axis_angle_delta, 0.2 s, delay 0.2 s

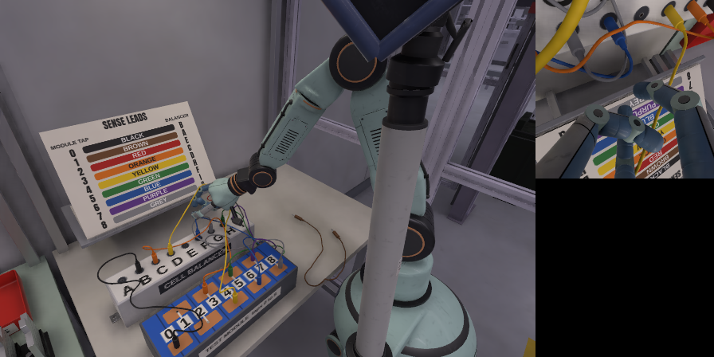R 460 252 190, 60 48 -65, 22 68 70, 28, tips 0 28 102, 17 9 147, -16 10 146. Base. Camera -166 573 742, 61 -58 -54, -68 -73 3

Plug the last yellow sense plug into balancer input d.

position: 4.6 -10.8 -0.6; rotation: -1.00 0.03 -0.01 20.3; gripper: 2.9; thumb: 0.0 0.0 -0.1; index: 0.0 0.1 0.0; middle: -0.1 0.0 0.0
base: 0.0 0.0 0.1
